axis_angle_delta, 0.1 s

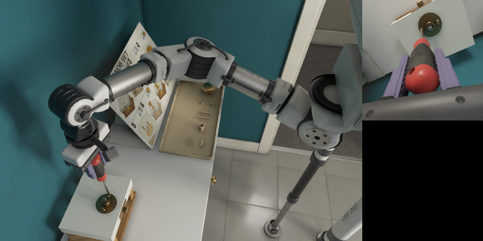R 781 203 287, 1 0 -100, 24 97 1, 33. Base. Camera 492 546 926, 13 -63 -76, -98 -19 -1

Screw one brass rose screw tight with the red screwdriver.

position: 0.0 0.0 -0.5; rotation: -0.07 0.00 1.00 7.0; gripper: 2.4
base: 0.0 0.0 0.0
